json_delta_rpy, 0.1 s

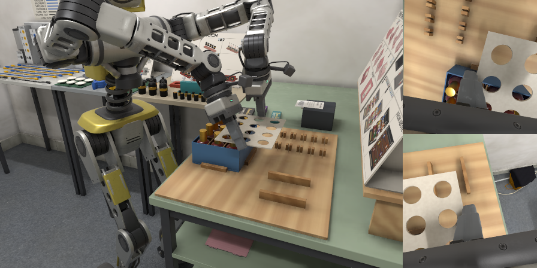R 539 -8 138, 53 4 -85, 36 -91 18, 0. L 461 183 140, 2 20 -98, 37 -91 -18, 0. Base. Camera 960 -537 478, -66 62 -42, 69 72 -3

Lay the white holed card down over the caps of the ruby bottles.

{"right": {"position": {"x": -20.9, "y": 3.9, "z": -0.3}}, "left": {"position": {"x": -20.3, "y": 4.1, "z": 0.8}}}
